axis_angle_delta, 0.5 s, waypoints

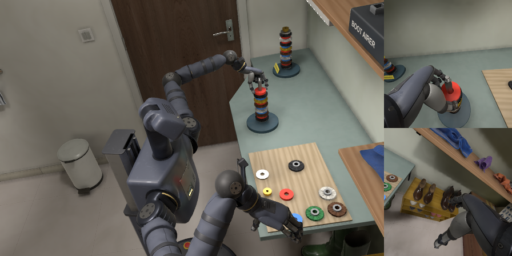R 460 -280 387, 0 0 -100, 100 0 0, 96, tips 15 -12 123, 21 106 124, 4 106 125, -13 107 122, -28 104 102. L 340 649 221, 24 -42 -88, -84 -54 3, 36, tips 15 -11 125, 15 -79 125, 6 -45 63, -10 -42 56, -22 -42 51. Camera 511 -873 1256, -28 73 -62, 96 21 -18

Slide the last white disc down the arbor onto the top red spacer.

right position: 0.0 0.0 0.0
left position: 0.0 0.0 0.0; gripper: 4.5; thumb: 0.0 0.6 0.0; index: 0.0 -0.9 0.0; middle: 0.0 0.2 0.7; ring: 0.0 0.1 0.4; little: 0.0 0.1 0.3
